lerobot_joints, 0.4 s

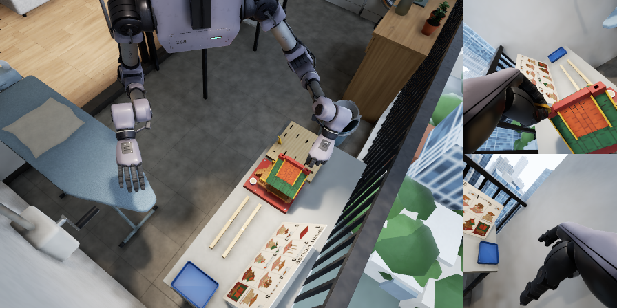R joints -20 8 135 0 -55 0, 419 -301 420, 39 -10 -91, 92 9 39, 96, tips 15 -12 123, 26 105 124, 5 106 125, -16 106 122, -40 102 103. L joints -1 38 105 61 -69 -38, 453 373 323, 2 -1 -100, -71 70 -2, 3, tips 15 -35 124, 21 -54 126, 5 -53 125, -12 -43 56, -28 -40 51. Torso joints 779. Base. Camera 952 -164 1381, -49 18 -85, 26 96 6
{"right_j1.pos": -20.1, "right_j2.pos": 7.8, "right_j3.pos": 135.0, "right_j4.pos": -0.4, "right_j5.pos": -54.9, "right_j6.pos": 0.3, "right_grip.pos": 100, "right_thumb_x.pos": 15.0, "right_thumb_y.pos": -12.1, "right_thumb_z.pos": 123.1, "right_index_x.pos": 25.9, "right_index_y.pos": 105.5, "right_index_z.pos": 124.4, "right_middle_x.pos": 5.0, "right_middle_y.pos": 106.4, "right_middle_z.pos": 125.3, "right_ring_x.pos": -16.1, "right_ring_y.pos": 106.2, "right_ring_z.pos": 121.7, "right_little_x.pos": -39.7, "right_little_y.pos": 102.1, "right_little_z.pos": 103.2, "left_j1.pos": -1.4, "left_j2.pos": 37.6, "left_j3.pos": 104.6, "left_j4.pos": 60.9, "left_j5.pos": -68.8, "left_j6.pos": -38.0, "left_grip.pos": 4, "left_thumb_x.pos": 15.3, "left_thumb_y.pos": -35.5, "left_thumb_z.pos": 124.3, "left_index_x.pos": 21.0, "left_index_y.pos": -54.4, "left_index_z.pos": 125.9, "left_middle_x.pos": 5.0, "left_middle_y.pos": -53.4, "left_middle_z.pos": 125.3, "left_ring_x.pos": -11.7, "left_ring_y.pos": -42.5, "left_ring_z.pos": 55.8, "left_little_x.pos": -27.6, "left_little_y.pos": -39.6, "left_little_z.pos": 51.3, "t1.pos": 778.8, "forward.pos": 0.0, "left.pos": 0.0, "turn_left.pos": 0.0}

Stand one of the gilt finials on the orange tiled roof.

{"right_j1.pos": -20.1, "right_j2.pos": 8.0, "right_j3.pos": 135.0, "right_j4.pos": -0.2, "right_j5.pos": -54.9, "right_j6.pos": 0.5, "right_grip.pos": 100, "right_thumb_x.pos": 15.0, "right_thumb_y.pos": -12.0, "right_thumb_z.pos": 123.1, "right_index_x.pos": 25.9, "right_index_y.pos": 105.4, "right_index_z.pos": 124.4, "right_middle_x.pos": 5.0, "right_middle_y.pos": 106.3, "right_middle_z.pos": 125.3, "right_ring_x.pos": -16.1, "right_ring_y.pos": 106.2, "right_ring_z.pos": 121.8, "right_little_x.pos": -39.7, "right_little_y.pos": 102.0, "right_little_z.pos": 103.2, "left_j1.pos": 4.3, "left_j2.pos": 34.5, "left_j3.pos": 97.5, "left_j4.pos": 63.3, "left_j5.pos": -73.9, "left_j6.pos": -49.1, "left_grip.pos": 0, "left_thumb_x.pos": 16.2, "left_thumb_y.pos": -45.8, "left_thumb_z.pos": 121.1, "left_index_x.pos": 20.1, "left_index_y.pos": -47.9, "left_index_z.pos": 123.6, "left_middle_x.pos": 5.0, "left_middle_y.pos": -47.8, "left_middle_z.pos": 122.9, "left_ring_x.pos": -11.6, "left_ring_y.pos": -42.1, "left_ring_z.pos": 56.0, "left_little_x.pos": -27.4, "left_little_y.pos": -39.7, "left_little_z.pos": 51.3, "t1.pos": 778.9, "forward.pos": 0.0, "left.pos": 0.0, "turn_left.pos": 0.0}
